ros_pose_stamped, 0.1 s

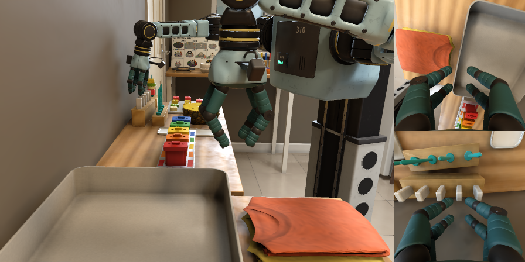R 476 -465 128, 16 -7 -98, 42 91 0, 20, tips 18 -18 131, 19 18 131, -19 18 130, -19 -18 130. L 467 361 200, 0 0 -100, 99 -16 0, 25, tips 19 21 131, 19 -21 131, -19 -20 131, -19 21 131. Base. Camera 702 835 367, -32 -90 -29, -94 34 1
right_pose: {position: {x: 0.4765, y: -0.4652, z: 0.1278}, orientation: {x: 0.213, y: 0.973, z: -0.017, w: 0.087}}
right_gripper: {position: 0.0201}
right_thumb: {thumb_x: 0.0182, thumb_y: -0.0185, thumb_z: 0.1306}
right_index: {index_x: 0.0186, index_y: 0.0178, index_z: 0.1308}
right_middle: {middle_x: -0.0186, middle_y: 0.0182, middle_z: 0.1304}
right_ring: {ring_x: -0.0186, ring_y: -0.0182, ring_z: 0.1305}
left_pose: {position: {x: 0.4672, y: 0.3609, z: 0.2002}, orientation: {x: 0.763, y: 0.646, z: 0.000, w: 0.000}}
left_gripper: {position: 0.0253}
left_thumb: {thumb_x: 0.0186, thumb_y: 0.0209, thumb_z: 0.1308}
left_index: {index_x: 0.0186, index_y: -0.0206, index_z: 0.1311}
left_middle: {middle_x: -0.0186, middle_y: -0.0204, middle_z: 0.1306}
left_ring: {ring_x: -0.0186, ring_y: 0.0208, ring_z: 0.1311}
base: {forward: 0.0000, left: 0.0000, turn_left: 0.000}

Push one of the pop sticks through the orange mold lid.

right_pose: {position: {x: 0.4773, y: -0.4645, z: 0.1261}, orientation: {x: 0.213, y: 0.973, z: -0.017, w: 0.087}}
right_gripper: {position: 0.0089}
right_thumb: {thumb_x: 0.0182, thumb_y: -0.0125, thumb_z: 0.1286}
right_index: {index_x: 0.0186, index_y: 0.0088, index_z: 0.1278}
right_middle: {middle_x: -0.0186, middle_y: 0.0102, middle_z: 0.1275}
right_ring: {ring_x: -0.0186, ring_y: -0.0092, ring_z: 0.1275}
left_pose: {position: {x: 0.4671, y: 0.3608, z: 0.2003}, orientation: {x: 0.763, y: 0.646, z: -0.001, w: 0.001}}
left_thumb: {thumb_x: 0.0186, thumb_y: 0.0203, thumb_z: 0.1308}
left_index: {index_x: 0.0186, index_y: -0.0201, index_z: 0.1310}
left_middle: {middle_x: -0.0186, middle_y: -0.0201, middle_z: 0.1307}
left_ring: {ring_x: -0.0186, ring_y: 0.0201, ring_z: 0.1305}
